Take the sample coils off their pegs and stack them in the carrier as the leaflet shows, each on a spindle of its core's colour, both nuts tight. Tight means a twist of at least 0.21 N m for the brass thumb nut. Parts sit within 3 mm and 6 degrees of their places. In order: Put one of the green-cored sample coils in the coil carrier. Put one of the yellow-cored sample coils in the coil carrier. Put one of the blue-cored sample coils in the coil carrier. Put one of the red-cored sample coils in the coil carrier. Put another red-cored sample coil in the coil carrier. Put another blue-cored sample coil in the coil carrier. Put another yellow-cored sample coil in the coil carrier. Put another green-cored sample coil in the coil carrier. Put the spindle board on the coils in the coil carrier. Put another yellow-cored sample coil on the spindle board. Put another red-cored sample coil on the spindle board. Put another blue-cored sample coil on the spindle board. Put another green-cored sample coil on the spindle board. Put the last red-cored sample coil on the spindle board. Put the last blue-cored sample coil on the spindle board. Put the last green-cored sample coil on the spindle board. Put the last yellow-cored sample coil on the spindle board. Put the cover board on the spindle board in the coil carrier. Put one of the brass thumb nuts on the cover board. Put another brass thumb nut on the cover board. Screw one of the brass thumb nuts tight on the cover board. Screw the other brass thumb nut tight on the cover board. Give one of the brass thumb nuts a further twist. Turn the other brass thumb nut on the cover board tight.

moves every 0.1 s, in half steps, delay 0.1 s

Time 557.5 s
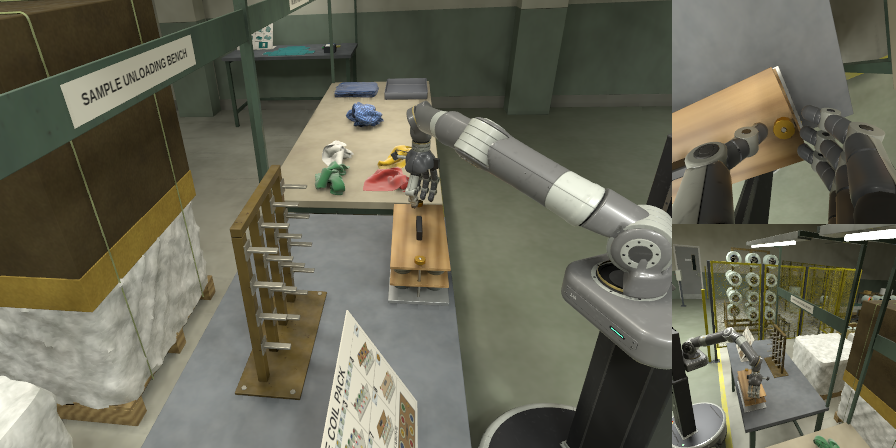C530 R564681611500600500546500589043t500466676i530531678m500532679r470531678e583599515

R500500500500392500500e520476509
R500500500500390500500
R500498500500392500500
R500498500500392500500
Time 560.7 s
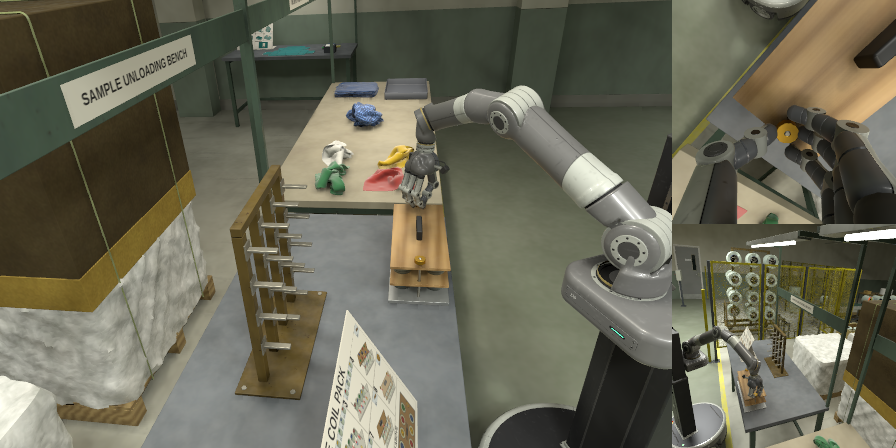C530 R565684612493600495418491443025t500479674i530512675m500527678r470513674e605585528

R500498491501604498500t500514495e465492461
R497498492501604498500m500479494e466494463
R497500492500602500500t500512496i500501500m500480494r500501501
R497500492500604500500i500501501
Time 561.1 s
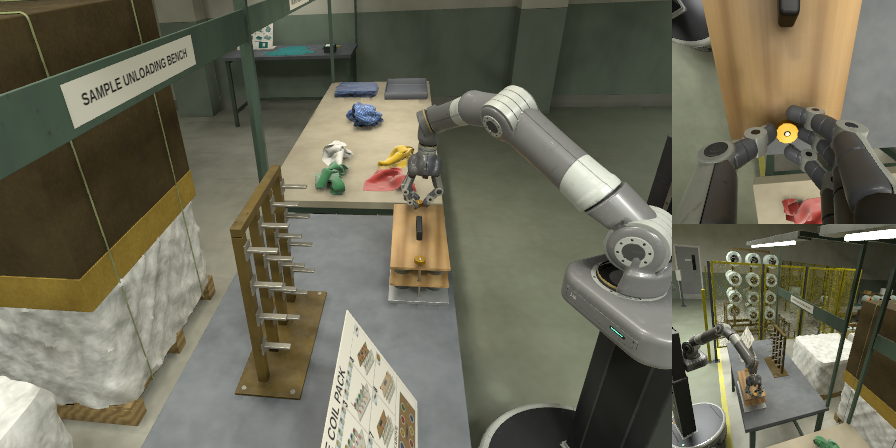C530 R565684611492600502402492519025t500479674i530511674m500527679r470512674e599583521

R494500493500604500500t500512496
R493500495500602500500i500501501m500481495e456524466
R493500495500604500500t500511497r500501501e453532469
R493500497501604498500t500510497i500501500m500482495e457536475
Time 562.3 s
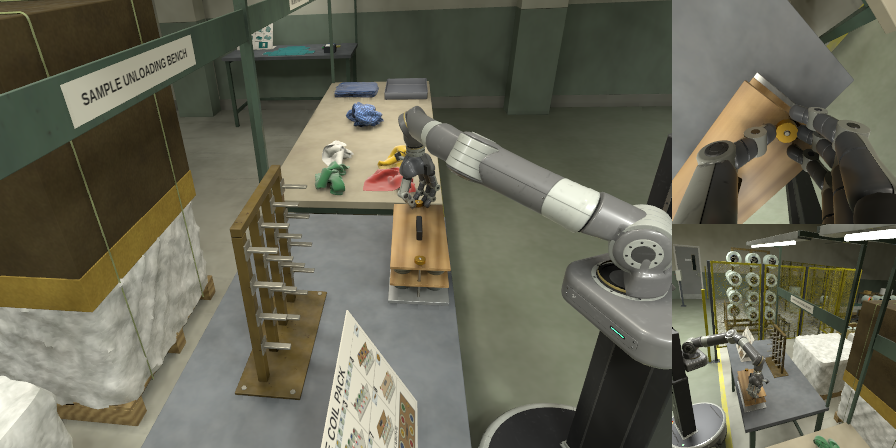C530 R563684611508600503591491541026t500478675i530515676m500527679r470516676e578605511

R498500506500608500500
R500500504500608500500
R502500505502612501500
R502500505502614501500t500507498e506534522
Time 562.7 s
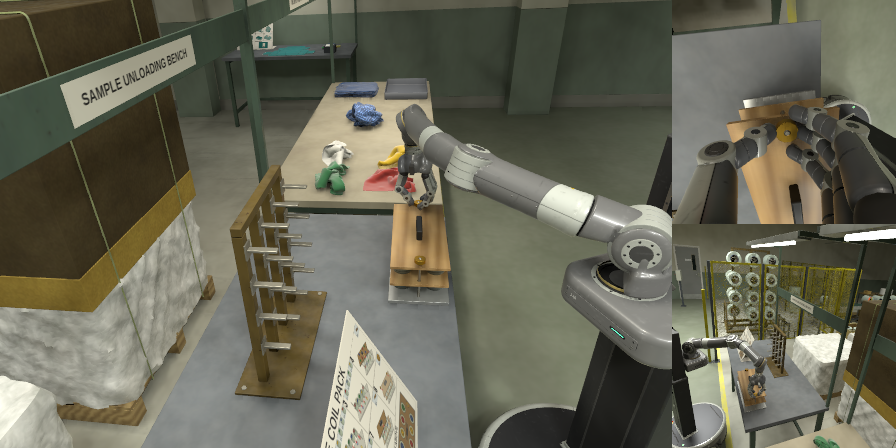C530 R562684611509600497595491470025t500478675i530514676m500527679r470515676e578614517

R503500503499614502500
R505500504499614502500
R506500502500614500500e500530509
R506500501500614500500
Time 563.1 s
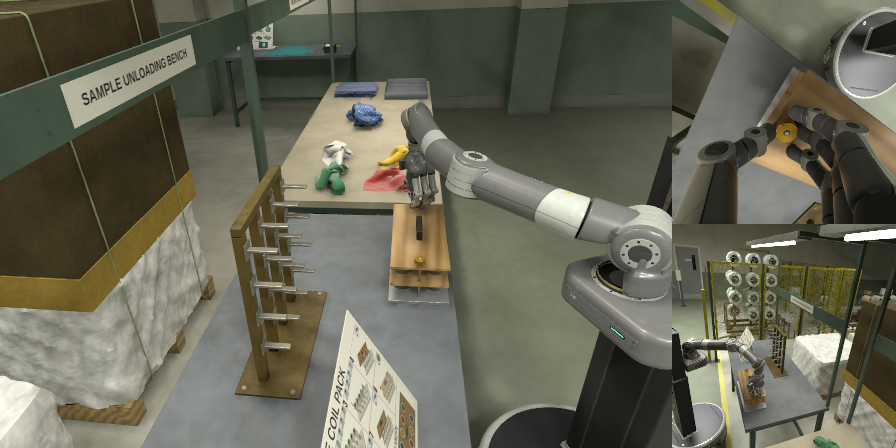C530 R563684612502600492527492404026t500478676i530514676m500527679r470515676e579621520

R506500501500614500500t500507498i500501500m500484495r500501500
R505500498500602500500m500486496
R503500499500560500500e494522498
Rt500507498m500484495
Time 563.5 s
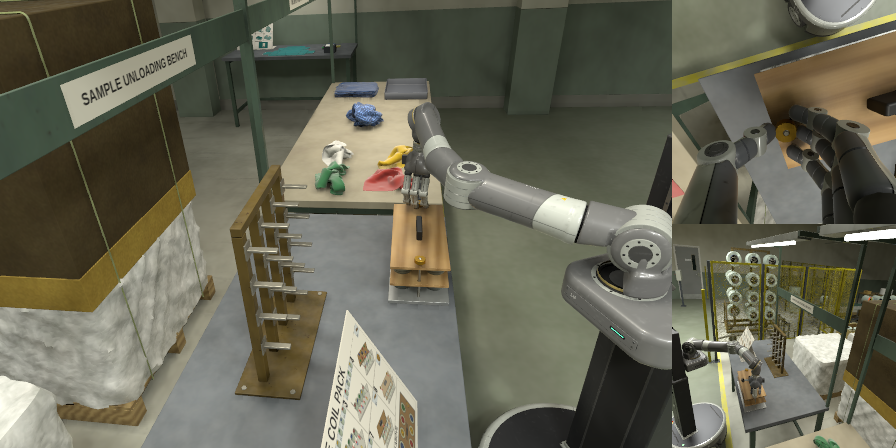C530 R564684612496600493456492411026t500477676i530515676m500526679r470515676e578627520

hold
hold
R499498497503500497500t500505498m500489496
R498498495508500497500t500501499m500497499
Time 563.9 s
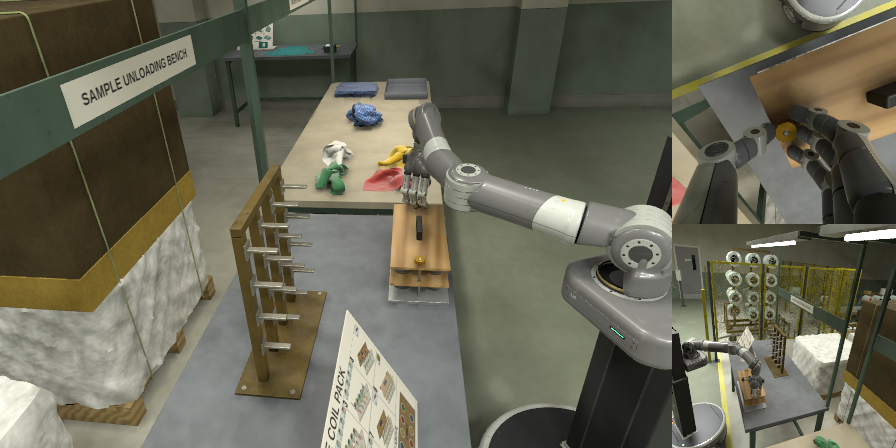C530 R564684612496600493449492415026t500477676i530515676m500526679r470516676e578629520

R497496492509500495500t500499500i500501500m500501500r500501500
R497496492509492495500t500499500i500503500m500503500r500503500
R498494495506456496500t500498499i500504500m500505500r500504500
R499492497503416499500t500497499i500506500m500505500r500506500
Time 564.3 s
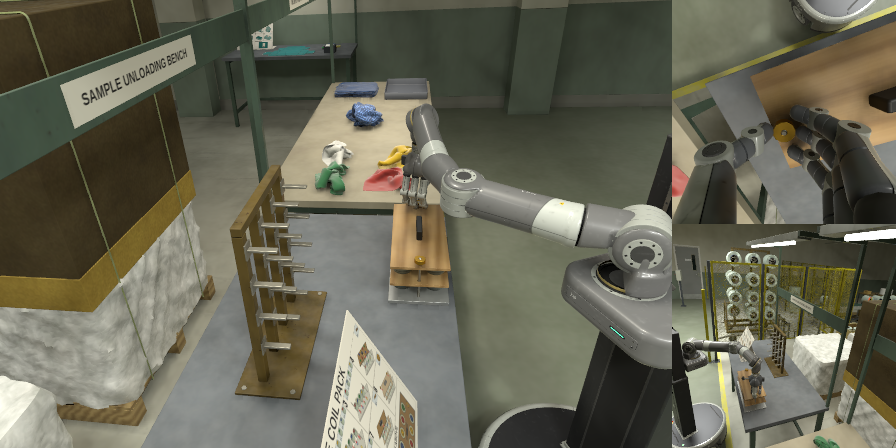C530 R564683611500600500454500411031t500473677i530517676m500527679r470517676e574630515

R498490499500396500500t500492499i500512501m500506499r500511501e502462494
R500490500500392500500t500492499i500511501m500502499r500511501e504462495
R501492498501394498500t500495500i500509502r500509502e503460497
R501494498500396500500t500499500i500505501e506460496
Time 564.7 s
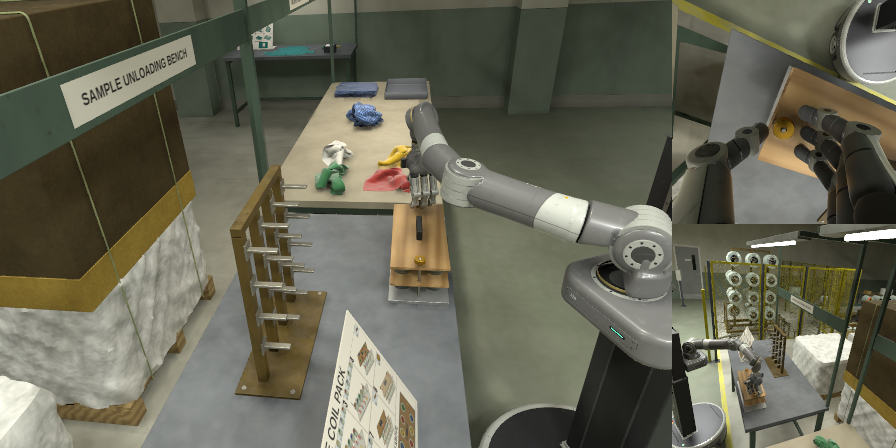C530 R563681611500600500530500405043t500466676i530528677m500532678r470528677e574622513

R500498500500394500500
R502500501500394500500
R500500500500396500500m500499500
R500498500500396500500e512468498
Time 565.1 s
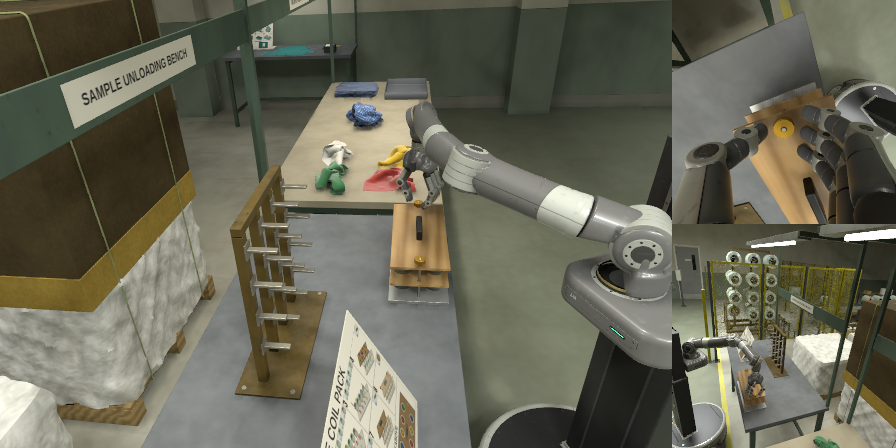C530 R564681611500600500590500456043t500466676i530531678m500532678r470531678e576613513

R500498500500394500500
R500500500500396500500
R502498501502396501500
R500498500502394501500e514468502
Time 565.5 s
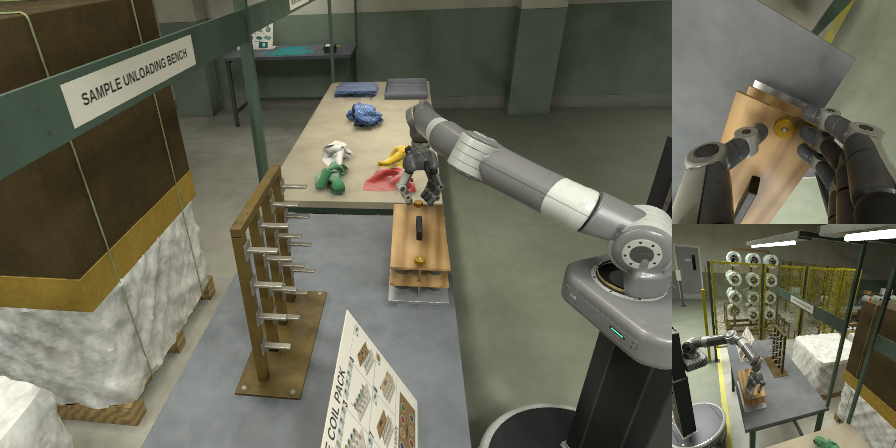C530 R564681611500600500594500535042t500466676i530532678m500532678r470531678e579606514

R498498499500396500500
R500502500500396500500
R502504501500394500500
R500508500500394500500e518480508
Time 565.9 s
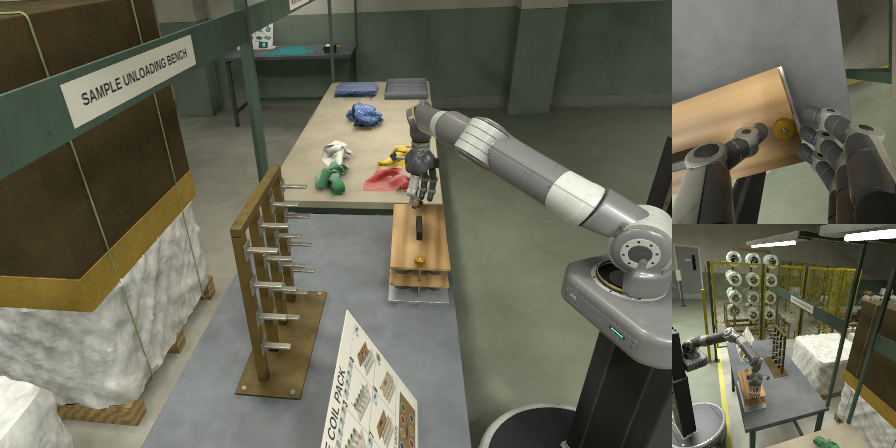C530 R564682611500600500539500592042t500466676i530532678m500532678r470531678e584598515

R500508500500396500500e516484509
R500508500500402500500
R500504500500440500500
hold
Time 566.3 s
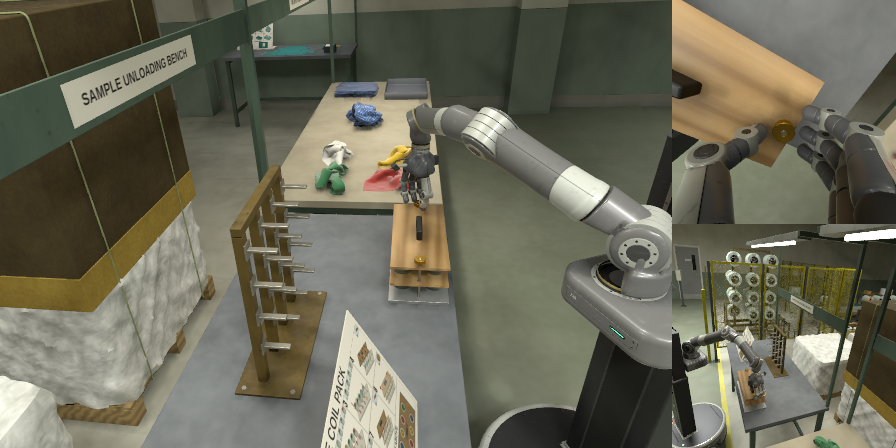C530 R563683611500600500466500594042t500466676i530532678m500532678r470531678e588594518

hold
hold
R502500496504502502500t500504500i500496500m500496500r500496500
R502502494507504503500t500512500i500488500m500488500r500488500
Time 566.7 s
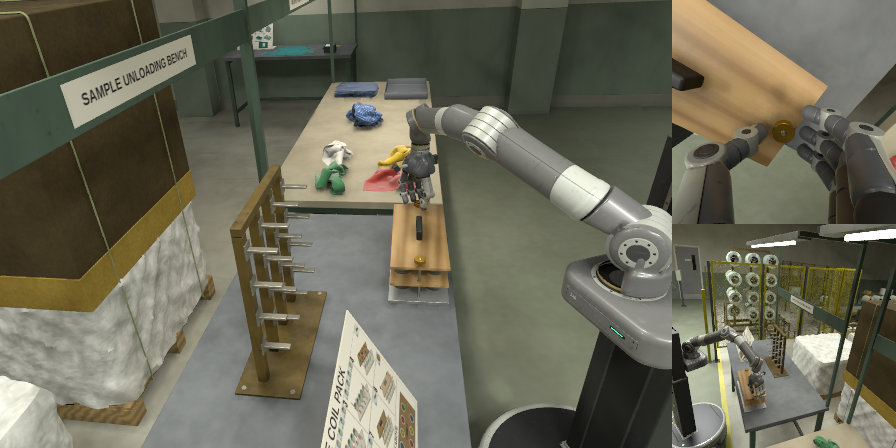C530 R563683611500600500463500593042t500466676i530532678m500532678r470531678e588594518

R503500493508504501500i500488500m500488500r500488500
R502500494508504501500t500512500i500488500m500488500r500488500
R503502493506504502500t500507500i500494500m500500499r500494500
R503502493506512502500t500499500i500495500r500495500
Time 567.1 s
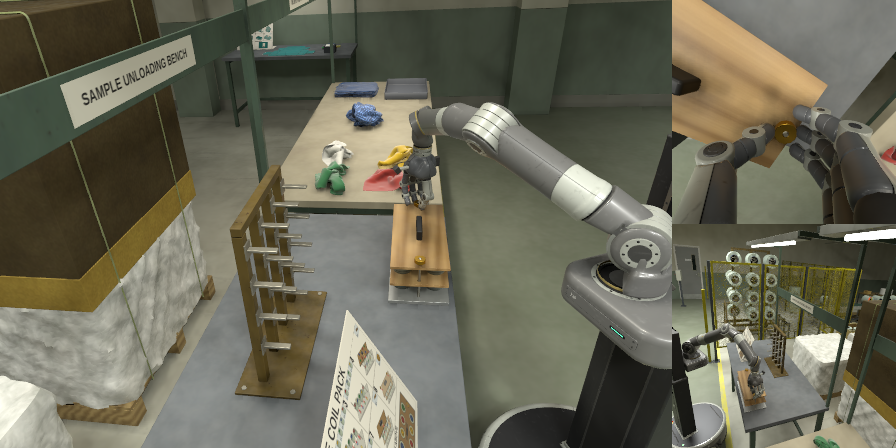C530 R564684610498600506466494594027t500476676i530518678m500527680r470518678e587590513

R500502496504548500500t500504498i500499499m500490497r500498499
R494502498502586501500t500511495i500495497m500483495r500495497
R494502499500602500500t500520491i500491496m500480494r500491496
R494500499500606500500t500521491m500479494e467554495
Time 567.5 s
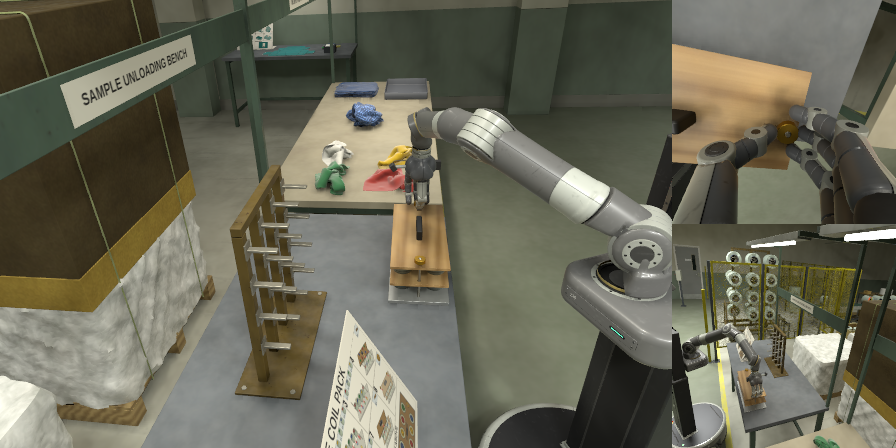C530 R563684610500600509500491600027t500479675i530515677m500529680r470514677e583592509

R496500500500606500500
R497500503500606500500t500518492i500497499m500477493r500497499
R498500506500604500500m500475493
R500498504500602500500t500517493
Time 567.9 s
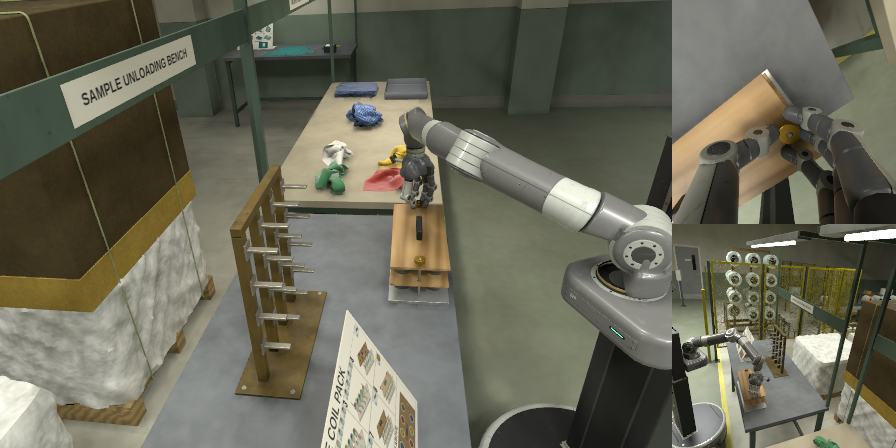C530 R562684610507600506579491561025t500482674i530507674m500530680r470506674e578603509

R500498504499598502500e499544523
R501500503499592502500
R501500503499582502500
R502500501499576502500
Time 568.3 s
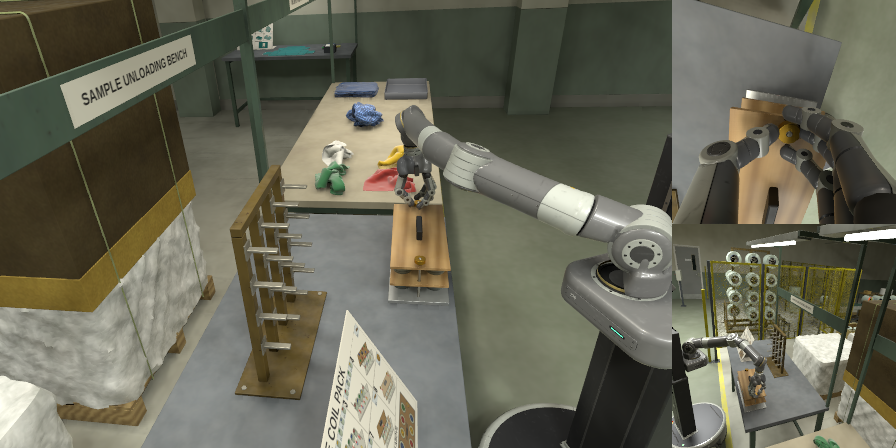C530 R562684612509600500599491494025t500482675i530506674m500530680r470506674e577613514

R502498501499570502500
R502500501499566502500
R504498502499562502500
R506498502500556500500t500514494m500477493r500501500e503518512
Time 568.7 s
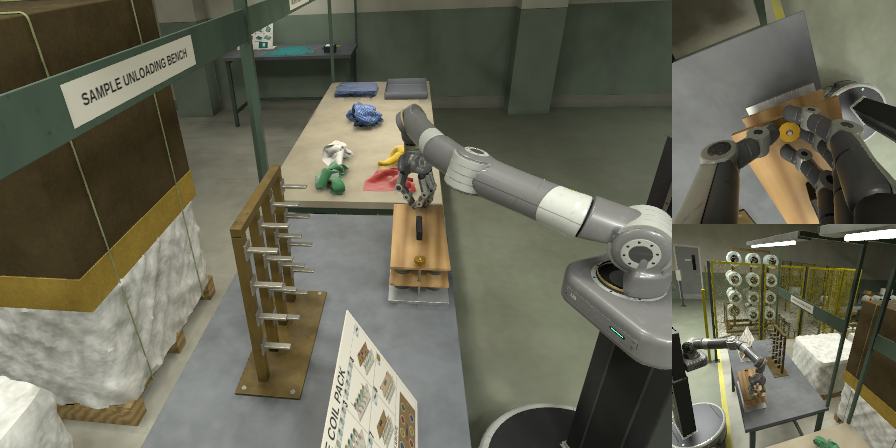C530 R562684612507600496583492445024t500482675i530506674m500530680r470506674e579617518

R506498502500552500500t500516493m500476492r500499500
R504498502500550500500
R506498502499550502500
R506498501499550502500
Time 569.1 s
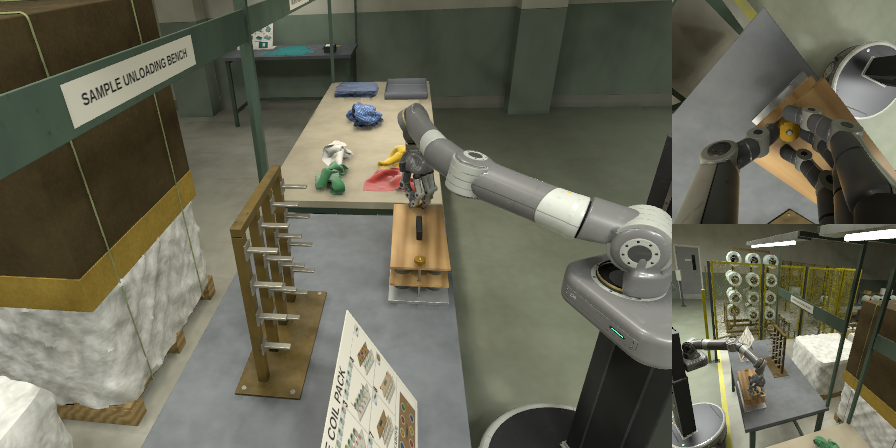C530 R562684612505600493555492417024t500482675i530506674m500530680r470505674e579620520

R504498500500550500500t500515494m500476493r500501501
R504498500500552500500
R505498498500552500500e497518501
R509500500500552500500
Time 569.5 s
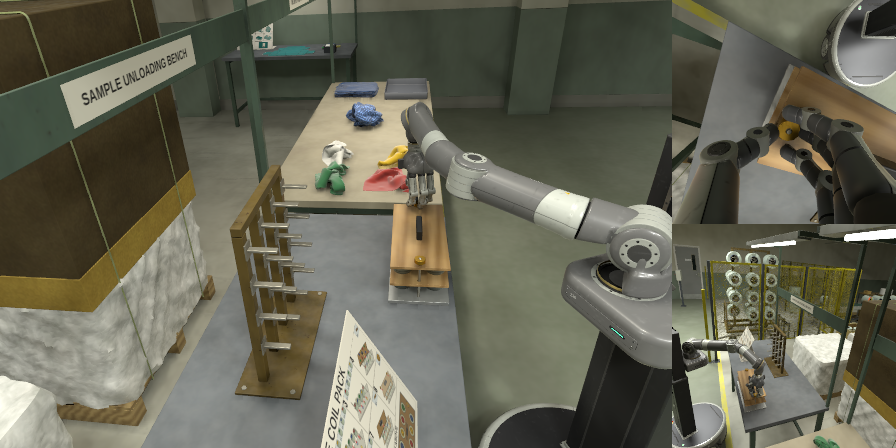C530 R562684613502600492525492403024t500482675i530506674m500529680r470506675e580622522

R511500500500550500500
R512500498500550500500t500515494i500502501m500479493
R512500497500552500500r500501500
R512500497500550500500t500515494
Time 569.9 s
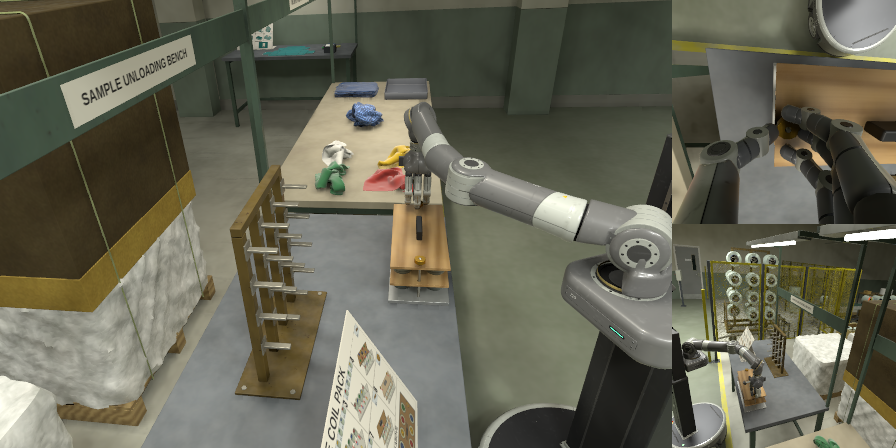C530 R562684613498600492487492401024t500481675i530505674m500528680r470506675e579626521

R508500497500536500500t500515494m500480494
hold
hold
R501498494503500497500t500514494m500481494
